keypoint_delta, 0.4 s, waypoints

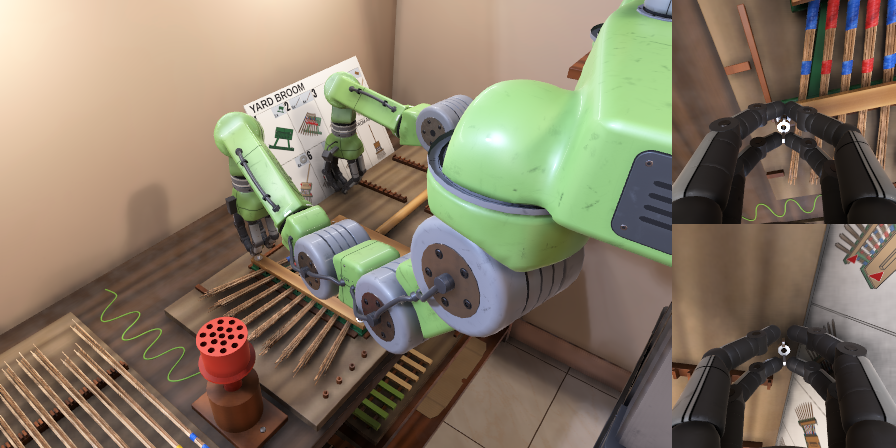R 8 709 1112, 0 100 0, -87 0 49, 5, tips 19 -10 146, 18 11 145, -18 10 145, -18 -9 146. L -172 665 819, 2 100 2, 59 0 -81, 0, tips 18 7 146, 18 -6 146, -18 -8 146, -18 8 146. Base. Camera 748, -1 60 80, 100 2 0

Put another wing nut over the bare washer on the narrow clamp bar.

R500500500504500498496500502t500498501i500502501m500502501r500496501 L500508499500500501500500501t500497499i500504499m500505498r500496498 B500500500
